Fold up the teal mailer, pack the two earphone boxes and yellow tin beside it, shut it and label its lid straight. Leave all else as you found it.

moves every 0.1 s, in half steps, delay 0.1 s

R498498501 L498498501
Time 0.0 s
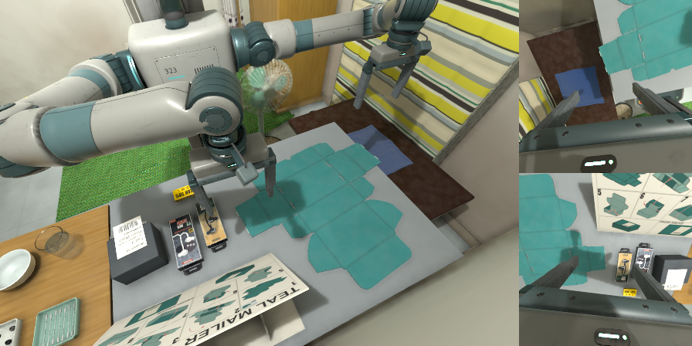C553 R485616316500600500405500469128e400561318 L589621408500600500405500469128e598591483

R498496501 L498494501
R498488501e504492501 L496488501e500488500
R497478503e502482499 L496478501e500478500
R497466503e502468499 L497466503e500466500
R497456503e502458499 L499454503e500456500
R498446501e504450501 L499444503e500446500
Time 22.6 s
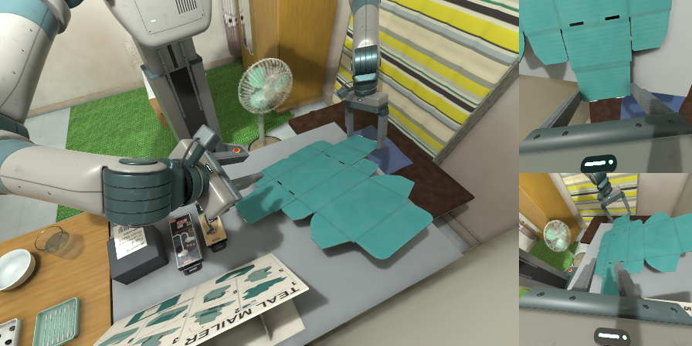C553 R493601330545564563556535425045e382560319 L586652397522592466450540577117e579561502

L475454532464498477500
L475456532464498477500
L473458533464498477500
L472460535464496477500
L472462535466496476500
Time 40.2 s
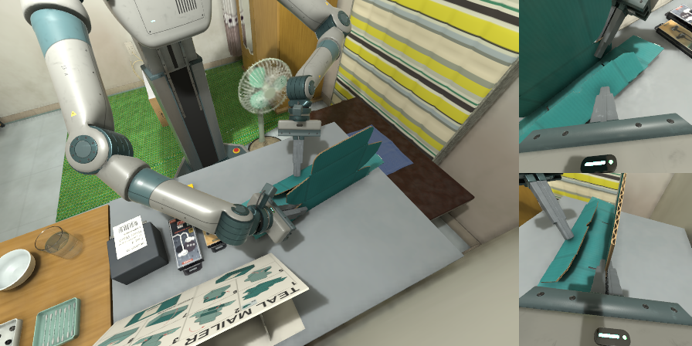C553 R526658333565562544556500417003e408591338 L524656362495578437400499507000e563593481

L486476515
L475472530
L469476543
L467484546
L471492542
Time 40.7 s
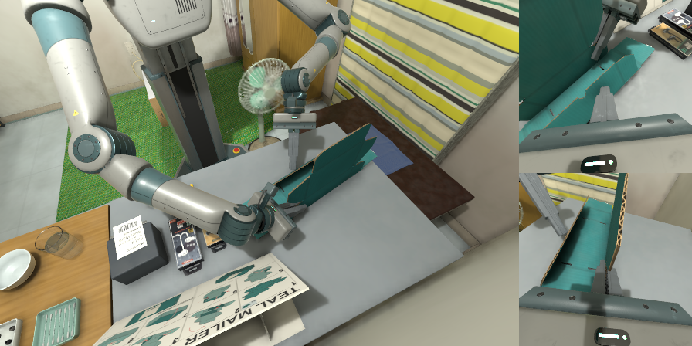C553 R526658335563562548559503419003e409591338 L519651368495577436400500507000e563594485

L475500537
L477504531
L480506526
L481508524
L484510521
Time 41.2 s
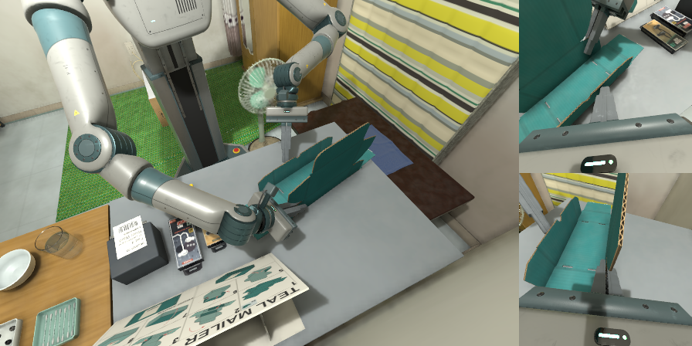C553 R526658335563562548559503419003e410591338 L515652374495577436400500507000e562596489

L487512524502498499516e498502507
L501512540513490500500
L520510561525482499531
L533508575534476501500
L539508580536474500515
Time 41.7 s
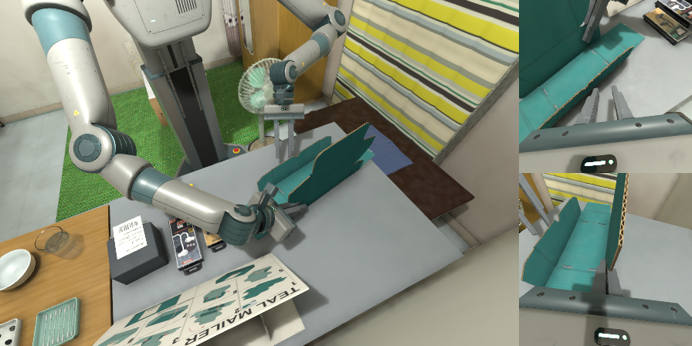C553 R526658335563562548559503419003e410591338 L515654382499582442400500500031e562596492

L543510574537474502500
L547512562539474503512
L556514544540476505500
L561516527541478507513
L564516520541478509500
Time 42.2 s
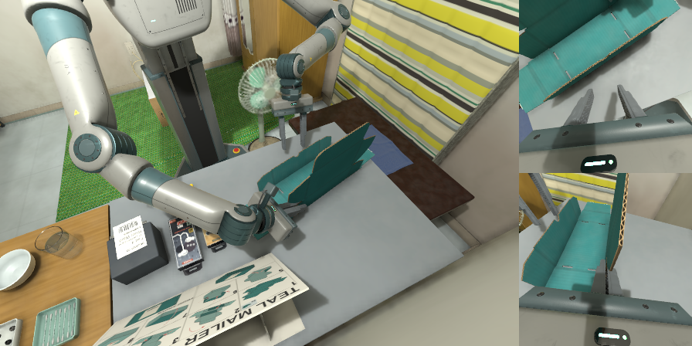C553 R526658335563562548559503419003e410591338 L527658396505595470402499480071e565591490

L565516515541478509512
L565516515539478509500
L560514515538478510500
L542508511527486505500
L521502505514492504500
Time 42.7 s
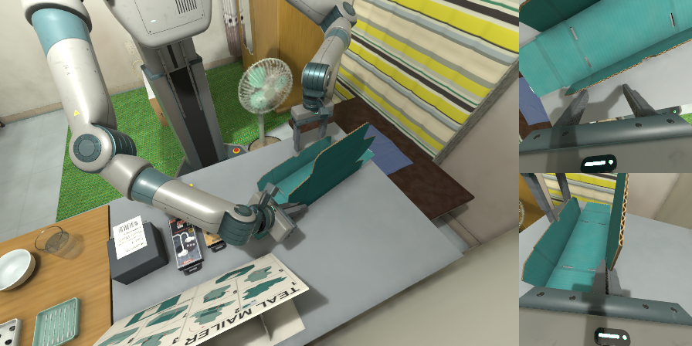C553 R526658335562562548559503419003e410591338 L540661399500600498406500465083e567588481

L503500503504498501500
hold
hold
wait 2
L510504486e500496483
L520512472
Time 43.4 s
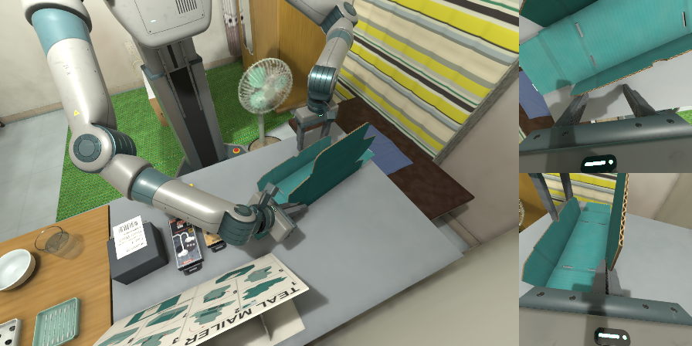C553 R526658335562562548559503419003e410591338 L541661400500600500407500464083e567588480

L528514458500506500500
L527512456500514500500
L521506463500528500500
L513502472499538498497
L505498477497546499500
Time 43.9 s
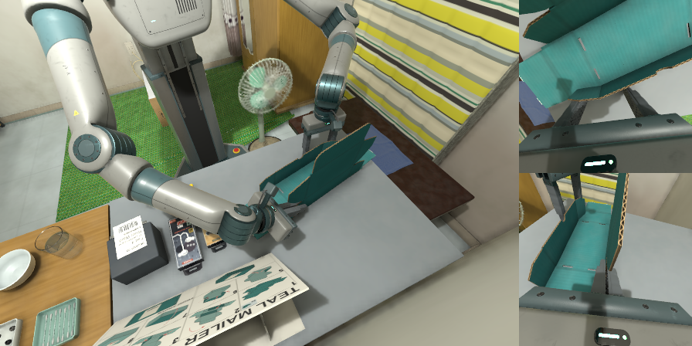C553 R526658335563562548559503419003e409591338 L546664393499600501404500471083e566587474

L498498482497550499494
L496496482500550500500
L495496485500550500492
L491498486500550500500
L490498489500550500492
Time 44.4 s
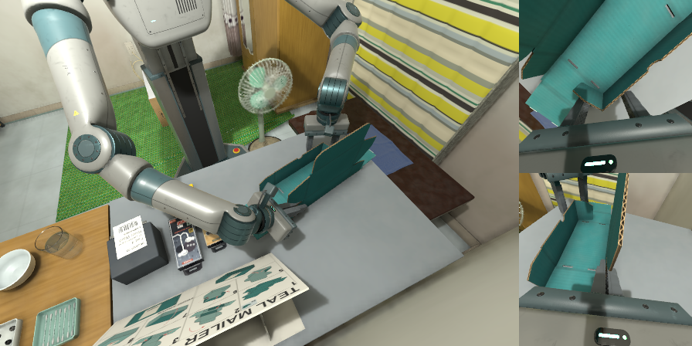C553 R526658335563561548559503419003e409591338 L546664388500600500400500510066e567584469

L488498489500550500500
L486498490500550500489
L485498493500550500500
L485498495499550498487
L486498496500548500500e504486486
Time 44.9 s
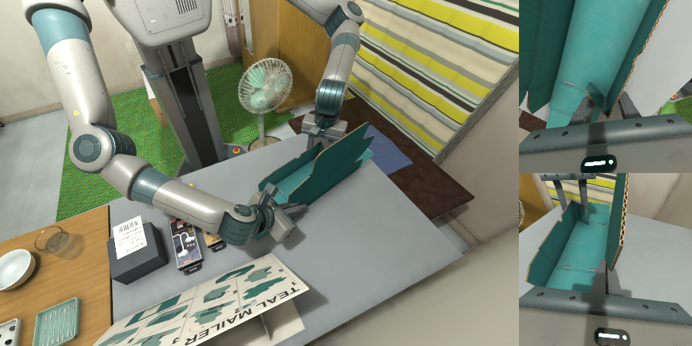C553 R526658335562562548559503419003e410591338 L544664386500600500409500542047e567583467

L487498498500548500490
L486498503500548500490
L486498503500546500495
L491498503500534500500
hold
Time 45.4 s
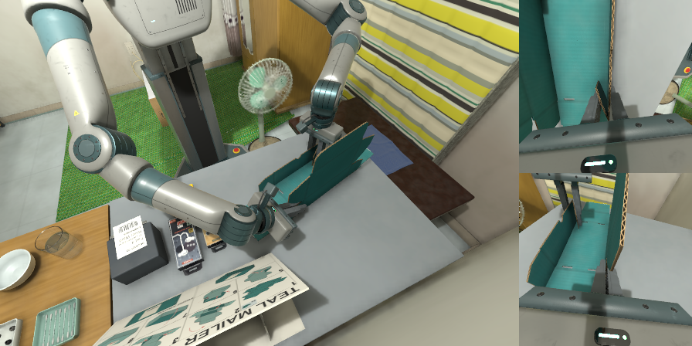C553 R526658335562562548559503419003e410591338 L542664386500600500432500574020e568580465

hold
L497498503500500500490
L499498503500500500490
L498498501500500500495
L498498501500500500495
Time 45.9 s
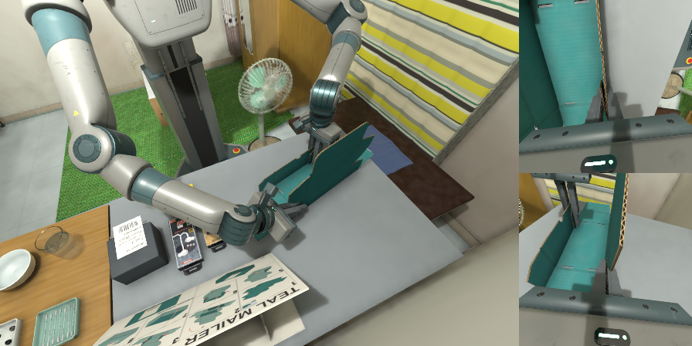C553 R526658335563562548559503419003e409591338 L541664386500600500436500577008e568580465

L498498501
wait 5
L500498500500500500510
L502496495500500500505
L507496491500498500521
L510496486
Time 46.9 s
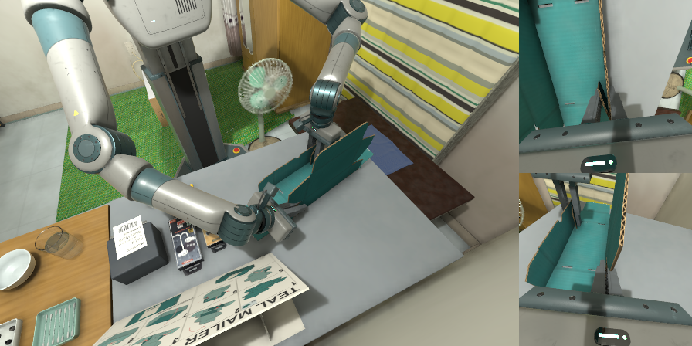C553 R526658335562562548559503419003e410591338 L542664385500600500436500577018e568580464

L513496483500500500529
L515496478
L517496477498500501540
L516498479500500500518
L515496482500500500514
